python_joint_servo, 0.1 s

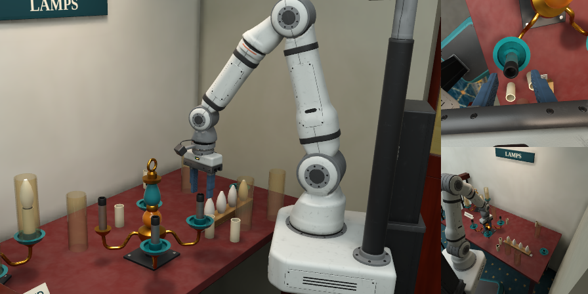R joints 11 10 137 0 33 109, 394 -66 201, 0 0 -100, 87 -50 0, 51. Torso joints 517. Camera 92 1384 809, 16 -94 -30, -98 -18 4
arm.servo_j([0.196, 0.177, 2.388, 0.003, 0.577, 1.895])
arm.gripper.move(0.051)
torso.move(0.517)

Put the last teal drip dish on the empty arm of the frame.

arm.servo_j([0.319, 0.131, 2.342, 0.002, 0.668, 1.773])
arm.gripper.move(0.060)
